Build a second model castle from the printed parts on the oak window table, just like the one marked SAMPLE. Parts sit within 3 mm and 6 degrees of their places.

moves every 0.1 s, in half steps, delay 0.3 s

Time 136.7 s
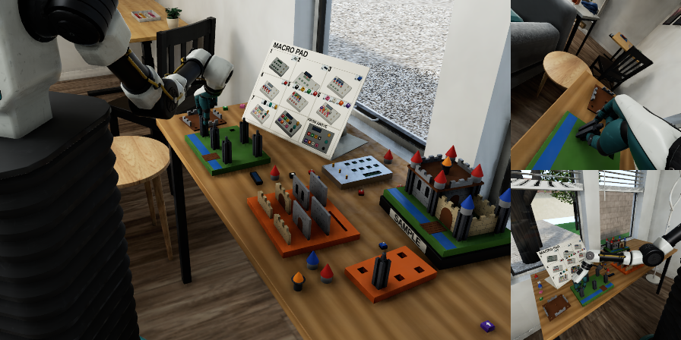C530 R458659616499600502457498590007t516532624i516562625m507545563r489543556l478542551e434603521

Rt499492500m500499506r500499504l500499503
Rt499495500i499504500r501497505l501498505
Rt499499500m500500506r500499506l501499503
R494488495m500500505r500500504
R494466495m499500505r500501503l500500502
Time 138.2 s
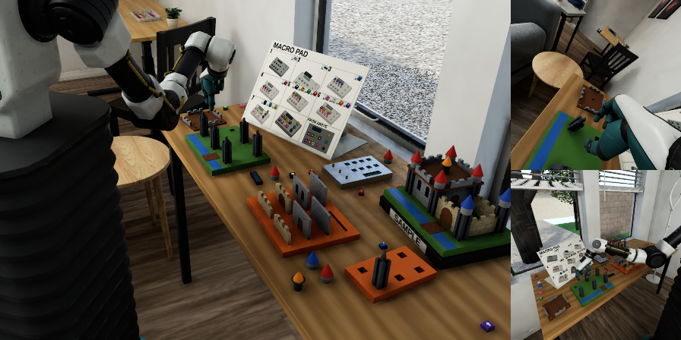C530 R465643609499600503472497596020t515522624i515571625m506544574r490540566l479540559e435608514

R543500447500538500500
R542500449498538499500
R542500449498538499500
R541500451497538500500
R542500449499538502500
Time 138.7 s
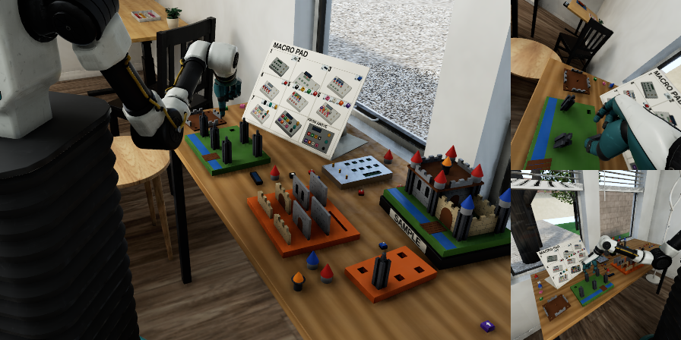C530 R476642597499600503506497600020t515522624i515571625m506544574r490540566l478539559e438615501

R542500449500538500500
R541500451498538499500
R541500451498538499500
R541500451498538499500
R542500449498538499500
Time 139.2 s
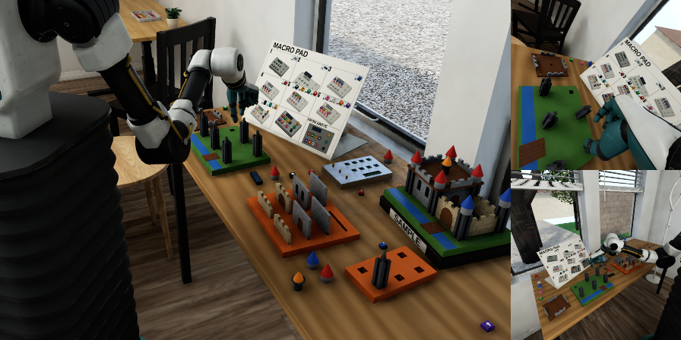C530 R489642584499600503540498592020t515522624i515571625m506544574r490540566l478539559e444617489

R538500454498538499500
R529504462500538500500
R526514467500532500500
R526530467498524499500
R521542473498514499500
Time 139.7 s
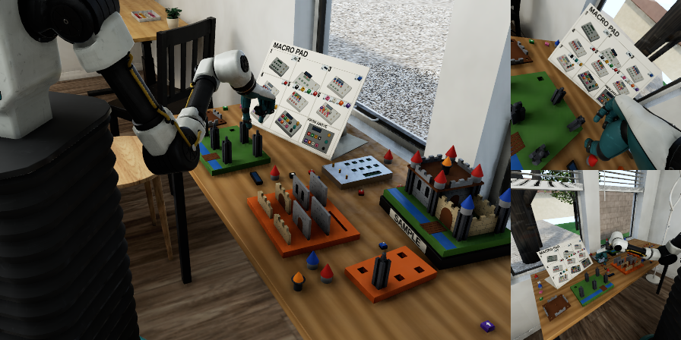C530 R501642571500600502569498573020t515522624i515571625m506544574r490540566l478539559e449617480

R511548483
R499540492
hold
hold
hold
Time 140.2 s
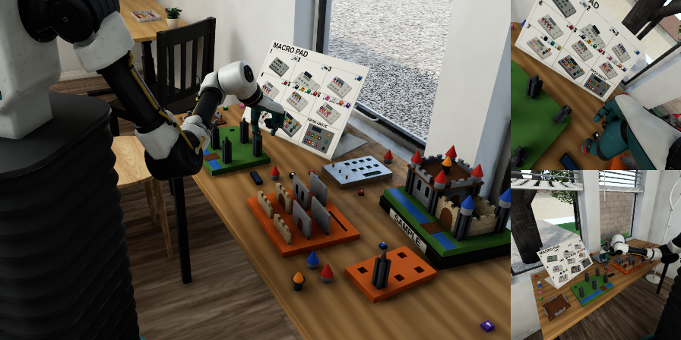C530 R507649564500600502581499558020t515522624i515571625m506544574r490540566l478539559e451617475

hold
R496502499 B500500499
B499499490
B497496474
B495494457
B493493444
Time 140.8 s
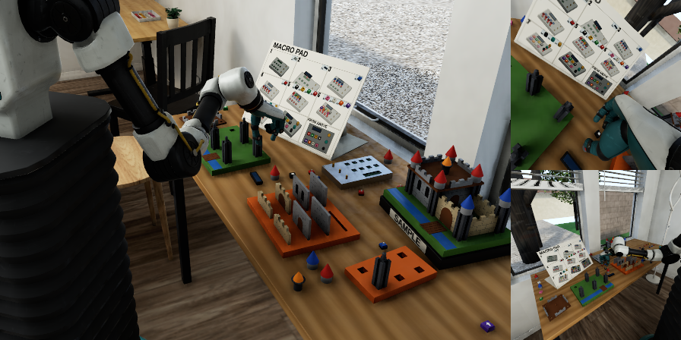C530 R508651564501600502581498558020t515522624i515571625m506544574r490540566l478539559e450618475

B492492436
B492491433
B493491435
B494492442
B495494453
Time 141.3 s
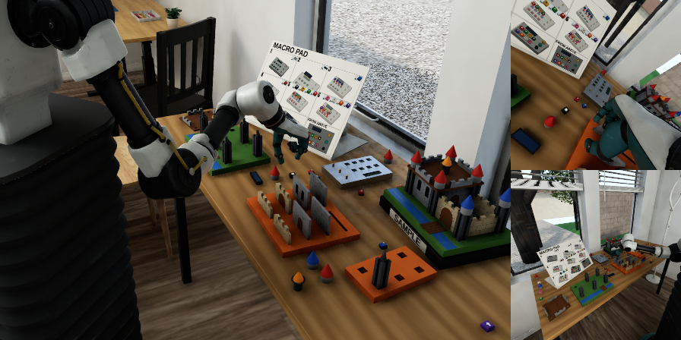C530 R524651532501600502591498542020t515522624i515571625m506544574r490540566l478539559e451618458

B496496469
B498498485
hold
hold
R503496484500510500500i500500501 B500500500
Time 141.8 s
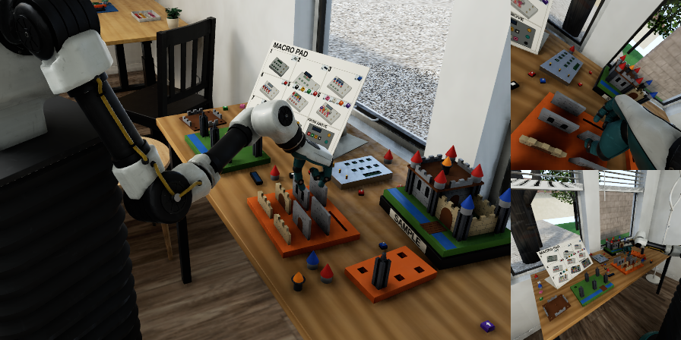C530 R534651502501600502597498526020t515522624i515571625m506544574r490540566l478539559e449618440

R508492465500520500500
R515492450500528500500
R519492443500532500500
R522490442500536500500
R520490441498536499500
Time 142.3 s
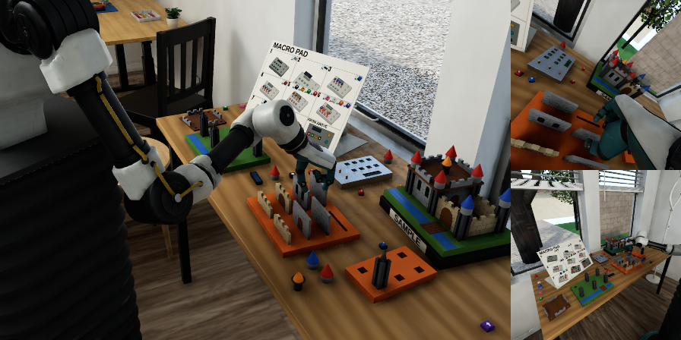C530 R535650497501600502599499516021t515522624i515572626m506544574r490540566l478539559e449617437

R520490441498536501500
R520490439498536501500
R522490442500536500500
R520490441500536500500
R520490439498538499500
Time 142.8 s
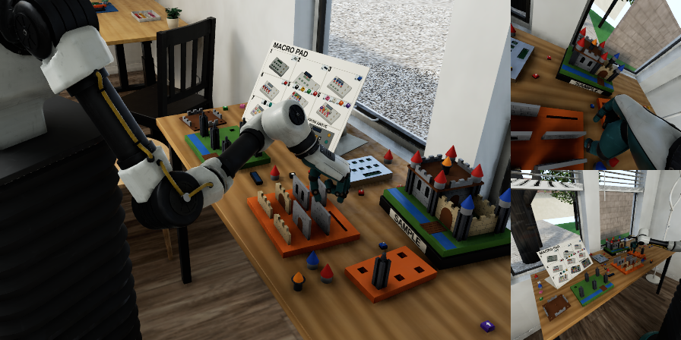C530 R542648482501600501599499485021t515522624i515572626m506544574r490540566l478539559e455613429

R520490439498538501500
R520490441498536501500
R522486440498536499500
R520488439500536500500
R521488437500538500500
